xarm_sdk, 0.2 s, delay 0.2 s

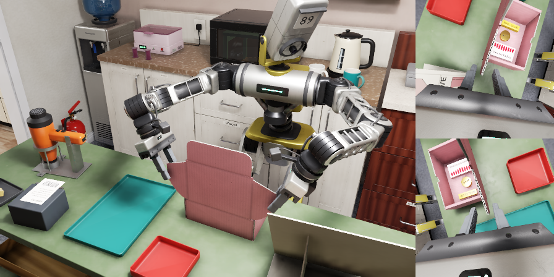R 583 -157 152, 7 48 -87, 99 -14 0, 36. L 593 156 152, 3 -48 -87, -100 -7 0, 36. Base. Camera 1337 323 770, -78 -37 -50, -42 91 -2
right.set_servo_cartesian([582.6, -156.7, 152.2, 179.9, -29.0, 82.2])
right.set_gripper_position(275)
left.set_servo_cartesian([592.9, 156.5, 151.9, 179.9, -29.0, -85.9])
left.set_gripper_position(278)
base.move(0.0, 0.0, 0.0)

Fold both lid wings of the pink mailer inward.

right.set_servo_cartesian([582.6, -157.0, 152.3, 179.9, -29.0, 82.2])
right.set_gripper_position(0)
left.set_servo_cartesian([592.9, 156.7, 152.0, 179.9, -28.9, -85.7])
left.set_gripper_position(0)
